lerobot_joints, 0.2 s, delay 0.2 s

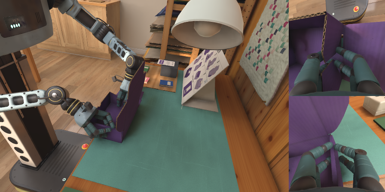R joints -20 8 -29 114 -41 -47 150, 445 -113 765, 84 -3 -55, -16 -97 -19, 2, tips 21 -17 129, 19 1 124, -19 12 129, -19 -15 130. L joints 37 33 -59 84 71 -76 -57, 430 105 720, -15 -37 -92, 4 93 -38, 0, tips 18 4 130, 19 -11 132, -19 -14 132, -19 0 127. Torso joints 678. Base. Camera 642 -495 1246, -14 79 -59, 97 22 7
{"right_j1.pos": -20.2, "right_j2.pos": 8.1, "right_j3.pos": -29.3, "right_j4.pos": 113.8, "right_j5.pos": -40.8, "right_j6.pos": -46.8, "right_j7.pos": 150.3, "right_grip.pos": 1, "right_thumb_x.pos": 21.4, "right_thumb_y.pos": -16.9, "right_thumb_z.pos": 128.6, "right_index_x.pos": 18.6, "right_index_y.pos": 0.9, "right_index_z.pos": 124.0, "right_middle_x.pos": -18.6, "right_middle_y.pos": 12.4, "right_middle_z.pos": 128.7, "right_ring_x.pos": -18.6, "right_ring_y.pos": -15.3, "right_ring_z.pos": 129.5, "left_j1.pos": 37.0, "left_j2.pos": 33.2, "left_j3.pos": -59.1, "left_j4.pos": 84.1, "left_j5.pos": 71.3, "left_j6.pos": -75.6, "left_j7.pos": -56.7, "left_grip.pos": 0, "left_thumb_x.pos": 18.3, "left_thumb_y.pos": 3.9, "left_thumb_z.pos": 129.7, "left_index_x.pos": 18.6, "left_index_y.pos": -10.5, "left_index_z.pos": 132.2, "left_middle_x.pos": -18.6, "left_middle_y.pos": -13.5, "left_middle_z.pos": 132.0, "left_ring_x.pos": -18.6, "left_ring_y.pos": 0.3, "left_ring_z.pos": 126.6, "t1.pos": 677.8, "forward.pos": 0.0, "left.pos": 0.0, "turn_left.pos": 0.0}

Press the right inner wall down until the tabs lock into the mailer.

{"right_j1.pos": -19.2, "right_j2.pos": 8.5, "right_j3.pos": -29.3, "right_j4.pos": 117.2, "right_j5.pos": -36.1, "right_j6.pos": -51.3, "right_j7.pos": 145.8, "right_grip.pos": 24, "right_thumb_x.pos": 19.1, "right_thumb_y.pos": -26.2, "right_thumb_z.pos": 131.0, "right_index_x.pos": 18.6, "right_index_y.pos": 20.6, "right_index_z.pos": 129.9, "right_middle_x.pos": -18.6, "right_middle_y.pos": 22.5, "right_middle_z.pos": 131.2, "right_ring_x.pos": -18.6, "right_ring_y.pos": -24.3, "right_ring_z.pos": 130.9, "left_j1.pos": 36.9, "left_j2.pos": 32.7, "left_j3.pos": -59.3, "left_j4.pos": 82.9, "left_j5.pos": 71.5, "left_j6.pos": -75.7, "left_j7.pos": -57.1, "left_grip.pos": 0, "left_thumb_x.pos": 18.5, "left_thumb_y.pos": -1.3, "left_thumb_z.pos": 127.5, "left_index_x.pos": 18.6, "left_index_y.pos": 3.8, "left_index_z.pos": 125.9, "left_middle_x.pos": -18.6, "left_middle_y.pos": 2.5, "left_middle_z.pos": 125.4, "left_ring_x.pos": -18.6, "left_ring_y.pos": -3.8, "left_ring_z.pos": 125.7, "t1.pos": 677.2, "forward.pos": 0.0, "left.pos": -0.1, "turn_left.pos": 0.0}
